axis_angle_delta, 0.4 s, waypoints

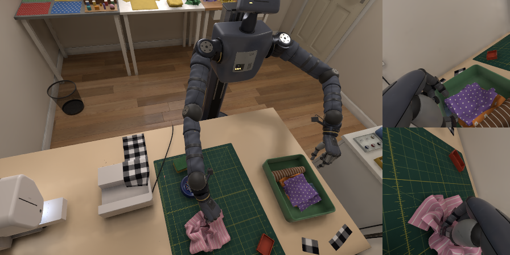R 753 -391 771, 18 -23 -96, 77 64 -1, 0, tips 15 50 123, 16 59 125, 7 46 63, -10 43 55, -22 42 51. L 686 168 902, 26 -34 -91, -91 23 -34, 22, tips 15 -22 124, 15 -73 126, 7 -44 75, -10 -41 66, -22 -39 59. Base. Camera 874 -573 1677, -54 23 -81, 28 96 8

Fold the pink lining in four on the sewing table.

right position: -0.1 1.0 0.7; rotation: 0.37 0.21 -0.91 3.6; thumb: 0.1 1.5 -0.6; index: 0.2 -1.7 -0.6; middle: 0.0 -0.1 0.0; ring: 0.0 0.0 0.0; little: 0.0 0.0 0.0
left position: 0.0 0.0 0.0; gripper: 2.1; thumb: 0.0 0.0 0.0; index: 0.0 0.0 0.0; middle: 0.0 0.0 0.0; ring: 0.0 0.0 0.0; little: 0.0 0.0 0.0
base: 0.0 0.0 0.0
